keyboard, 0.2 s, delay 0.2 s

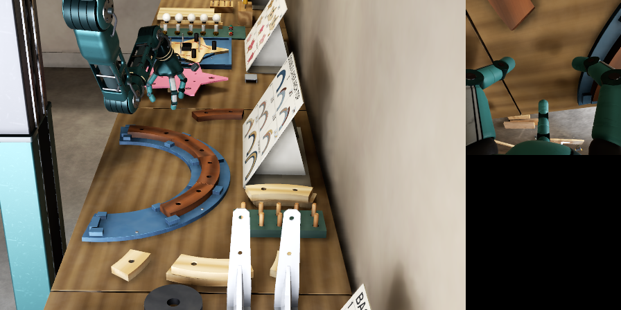R -197 858 2101, 0 100 0, -65 0 -76, 93, tips 0 -55 152, 48 28 152, -48 28 152. Base. Camera 1788, 1 45 89, 100 -2 0

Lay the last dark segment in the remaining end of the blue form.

B 6 0 -1.9
